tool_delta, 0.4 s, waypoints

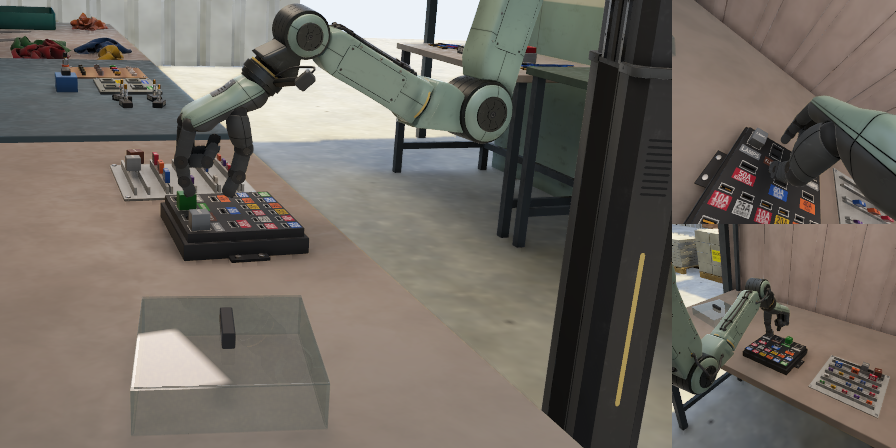R -168 329 1229, -4 100 0, -96 -4 -27, 22, tips 20 28 148, 20 85 150, 8 53 89, -13 48 80. Base. Camera 1269, 2 29 96, 100 -6 0

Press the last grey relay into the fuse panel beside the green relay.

R342537503502501500499t500500500i500500500m500500500r500500500 B500500500
